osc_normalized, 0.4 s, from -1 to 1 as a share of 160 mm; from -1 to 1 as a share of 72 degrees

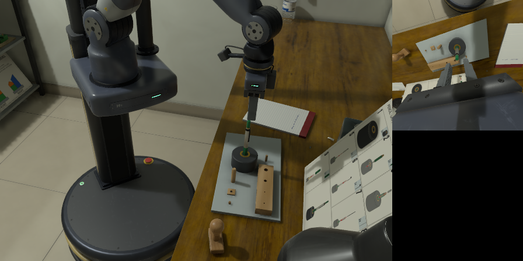R 482 225 194, 1 1 -100, -78 63 0, 30. Base. Camera 1078 -259 716, -69 38 -61, 47 88 1

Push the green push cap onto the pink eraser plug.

[-0.002, -0.001, 0.294, 0.000, 0.000, 0.000, 0.45, 0.000, 0.000, 0.000]
